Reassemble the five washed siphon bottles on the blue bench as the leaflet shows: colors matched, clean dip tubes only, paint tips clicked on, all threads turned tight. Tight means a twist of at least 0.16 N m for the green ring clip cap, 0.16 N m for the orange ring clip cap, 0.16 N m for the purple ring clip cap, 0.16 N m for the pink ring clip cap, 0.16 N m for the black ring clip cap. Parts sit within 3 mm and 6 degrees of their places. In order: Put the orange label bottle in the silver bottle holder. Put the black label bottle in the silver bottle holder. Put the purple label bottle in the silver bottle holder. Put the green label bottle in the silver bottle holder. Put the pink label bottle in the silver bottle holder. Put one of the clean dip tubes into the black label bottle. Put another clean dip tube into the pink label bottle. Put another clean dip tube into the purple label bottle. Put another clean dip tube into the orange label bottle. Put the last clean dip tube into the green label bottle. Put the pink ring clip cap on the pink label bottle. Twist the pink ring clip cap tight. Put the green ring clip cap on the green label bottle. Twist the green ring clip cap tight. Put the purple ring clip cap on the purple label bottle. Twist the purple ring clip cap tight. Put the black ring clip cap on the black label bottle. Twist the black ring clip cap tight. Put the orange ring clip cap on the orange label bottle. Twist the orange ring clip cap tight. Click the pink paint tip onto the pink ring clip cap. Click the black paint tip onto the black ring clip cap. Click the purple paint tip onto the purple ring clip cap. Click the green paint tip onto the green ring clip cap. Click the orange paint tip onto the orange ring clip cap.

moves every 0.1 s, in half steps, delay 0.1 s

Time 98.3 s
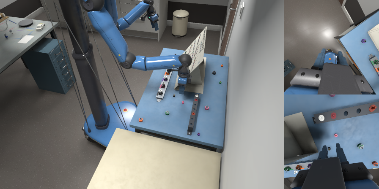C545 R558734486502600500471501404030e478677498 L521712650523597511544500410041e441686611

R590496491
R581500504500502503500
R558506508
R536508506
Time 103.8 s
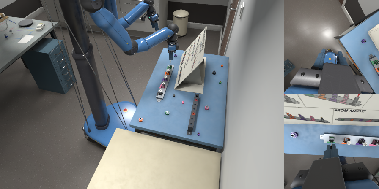C545 R544730568500600499495499400004e476675527 L521712650522597511544500410041e441686611

R501536498501500498500
R501534498
R500530500
R500524500
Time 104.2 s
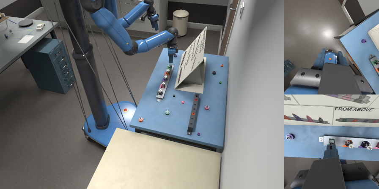C545 R544737568500600500495500400004e476675527 L521712650522597511544500410041e441686611

R500514500
hold
hold
R500500500500500500513
hold
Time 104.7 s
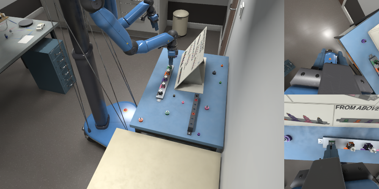C545 R545741568500600500495500400004e476675527 L521712650522597511544500410041e441686611

hold
hold
hold
hold
hold
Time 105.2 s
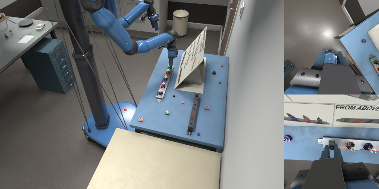C545 R545741568500600500495500400017e476675527 L521712650522597511544500410041e441686611

hold
R498476499500500500535
R498454490
R491448464500502497500
R482452434499504494500
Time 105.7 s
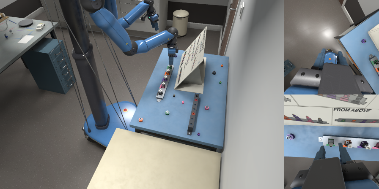C545 R544734567501600500495500400052e476675526 L521712650522597511544500410041e441686611

R476464411499506492500
R474474399499506489500
R473480396499506489500
R477480399498506490500
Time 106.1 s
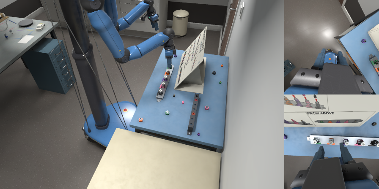C545 R539726547508600500491501400052e464681516 L521712650522597511544500410041e441686611

R486480396496506492500
R496478397498508493500
R511478398498508496500
R526476398497506497500
